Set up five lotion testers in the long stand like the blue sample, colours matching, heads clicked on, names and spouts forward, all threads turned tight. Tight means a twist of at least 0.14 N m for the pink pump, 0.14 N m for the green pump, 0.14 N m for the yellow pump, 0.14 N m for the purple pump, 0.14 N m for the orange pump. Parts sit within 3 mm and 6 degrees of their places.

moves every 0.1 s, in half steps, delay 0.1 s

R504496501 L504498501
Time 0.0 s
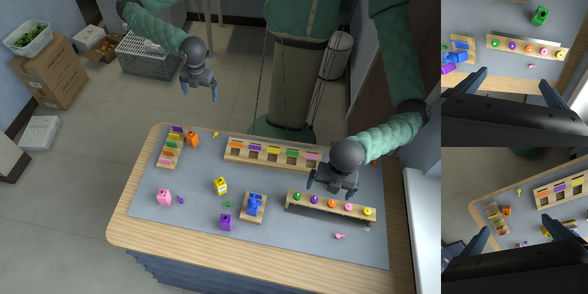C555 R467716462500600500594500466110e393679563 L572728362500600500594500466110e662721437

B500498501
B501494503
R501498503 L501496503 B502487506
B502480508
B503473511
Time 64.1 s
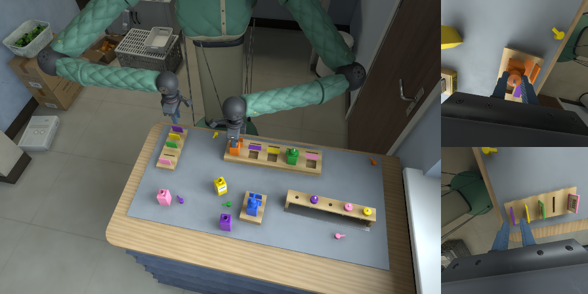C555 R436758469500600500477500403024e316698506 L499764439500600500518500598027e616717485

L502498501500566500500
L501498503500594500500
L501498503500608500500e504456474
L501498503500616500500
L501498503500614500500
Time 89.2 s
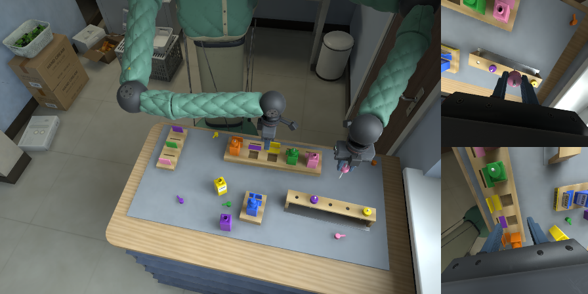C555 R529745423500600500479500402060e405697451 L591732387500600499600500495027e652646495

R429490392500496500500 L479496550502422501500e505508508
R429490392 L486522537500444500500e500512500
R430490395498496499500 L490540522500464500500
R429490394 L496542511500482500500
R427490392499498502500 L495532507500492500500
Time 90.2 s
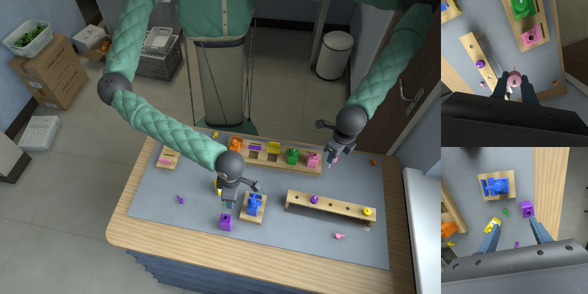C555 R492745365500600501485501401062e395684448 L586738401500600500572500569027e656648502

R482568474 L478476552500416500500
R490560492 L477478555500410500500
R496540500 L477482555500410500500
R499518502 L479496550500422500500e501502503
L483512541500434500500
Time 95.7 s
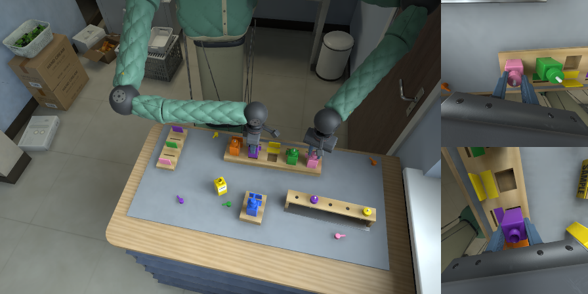C555 R518767434500600500477500403039e394710459 L578764420500600500413500550027e655646500

R499502504 L499498502500500500510
R499508504500502500500
R499516502
R499520502 L497496503498494499500
R497518503 L497496503498462499500
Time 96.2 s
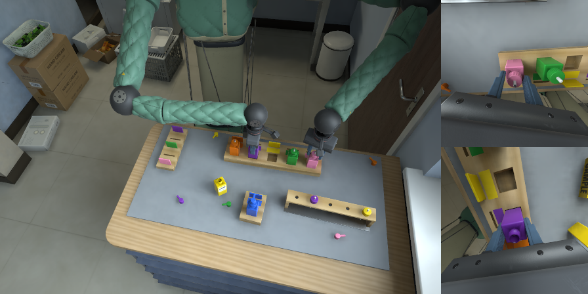C555 R518770434500600500476500403039e394711460 L579764420500600500413500550037e655646500

R497514503 L499496504500426500500
R497508501 L499496504500406500500e495510492
R497506503500500500515 L497496503500394500500
L497496501500390500500e493506489
L499498502500394500500
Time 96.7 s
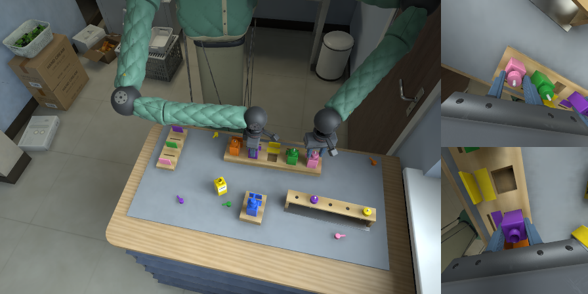C555 R518774434501600500477500403039e394712461 L578764420500600500401500486037e656648501

R499498502 L497496501500392500500
L499498504500392500500e495512492
R499486502 L499496504500390500500
R497470503 L499496504500392500500e492510488
R497442503 L499496504500390500500
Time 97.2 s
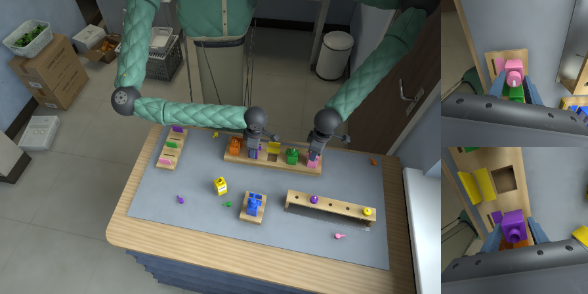C555 R518773434500600500477500403054e394712461 L578764420500600500457500410037e656650502

R497418501 L497496501500392500500
R495402502 L499498504500390500500e492512488
R489396507 L499496502500388500500
R476410512 L497494501500388500500
R463438518 L497496503500388500500e495510492
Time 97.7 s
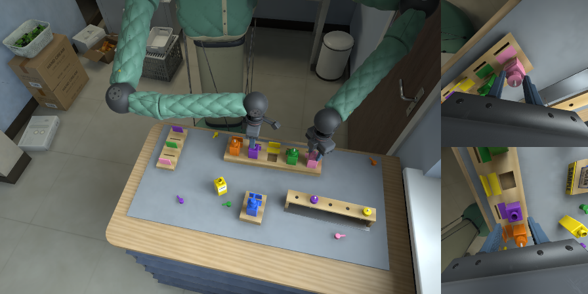C555 R517752435500600500476500403054e392703456 L578764420500600500555500417037e657652503

R448466525502500501470 L497496503500388500500
R430488532 L497496501500390500500e492512488
R412500540 L499498502500388500500
R397504547 L497496503500390500500e495508492
R389506550 L499496504500388500500
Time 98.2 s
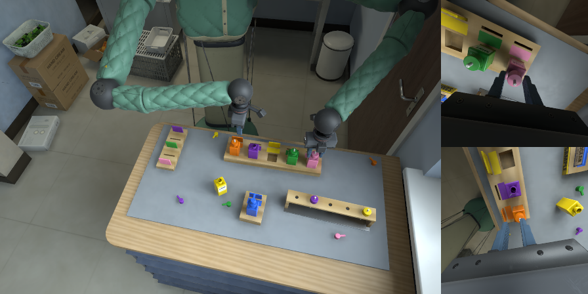C555 R505744440500600500476500403024e377700459 L578764420500600500600500494037e657654503

R385506551 L497496501500388500500
R389506550 L499498504500392500500e492512488
R387506552499498502500 L499498502500386500500
R385506551 L499496502500384500500
R385506551 L499498502500386500500e495508492
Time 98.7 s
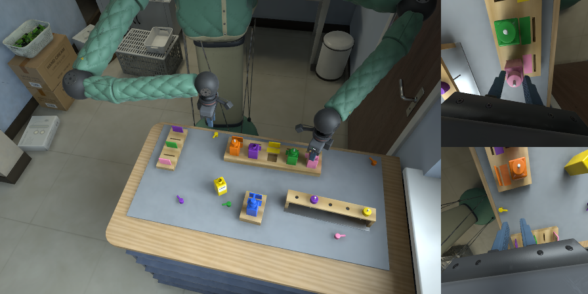C555 R472746454500600500477500403024e348699474 L578764420500600500548500588037e658656504

R389506550 L499498502500396500500
R392506549 L497496501500410500500
R402506545 L499498504500434500486
R420508536 L499498502500466500500
R438522528
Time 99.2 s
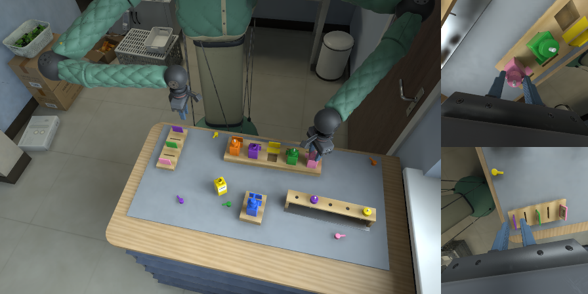C555 R444748467500600500477500403024e321693495 L578764420500600500464500593031e658658505

R454550521 L499496502498500499493
R469570514 L499496502498500499500
R481576510
R492566505
R497546503
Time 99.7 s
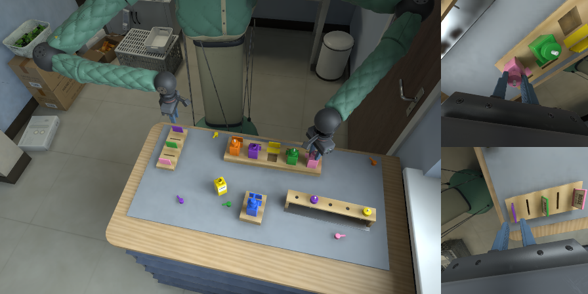C555 R433762472500600500477500403024e313694508 L578764420499600500459500591027e658658506

R497526501
R497510501
hold
hold
R501510503 L497498501500540500500e490494481
